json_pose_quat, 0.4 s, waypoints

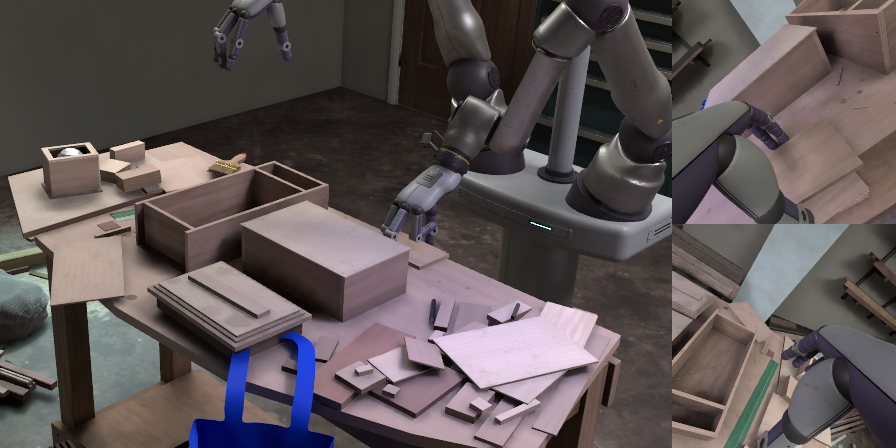R 533 -327 290, 0 0 -100, 98 -19 0, 106, tips 16 -12 136, 28 115 137, 5 116 138, -18 116 134. L 463 20 13, 4 0 -100, -100 2 -4, 85, tips 17 0 137, 27 -101 138, 6 -103 138, -11 -31 88. Camera 1684 1038 790, -64 -64 -42, -72 70 4
{"right": {"position": [0.533, -0.327, 0.290], "rotation": [0.000, -0.773, -0.635, 0.000], "gripper": 0.106, "thumb": [0.016, -0.012, 0.136], "index": [0.028, 0.115, 0.137], "middle": [0.005, 0.116, 0.138], "ring": [-0.018, 0.116, 0.134]}, "left": {"position": [0.463, 0.020, 0.013], "rotation": [0.016, -0.701, 0.713, -0.014], "gripper": 0.085, "thumb": [0.017, 0.000, 0.137], "index": [0.027, -0.101, 0.138], "middle": [0.006, -0.103, 0.138], "ring": [-0.011, -0.031, 0.088]}}

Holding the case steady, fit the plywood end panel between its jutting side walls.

{"left": {"position": [0.458, 0.020, 0.009], "rotation": [0.036, -0.701, 0.712, -0.036], "gripper": 0.076, "thumb": [0.017, -0.001, 0.137], "index": [0.027, -0.096, 0.138], "middle": [0.005, -0.096, 0.138]}}
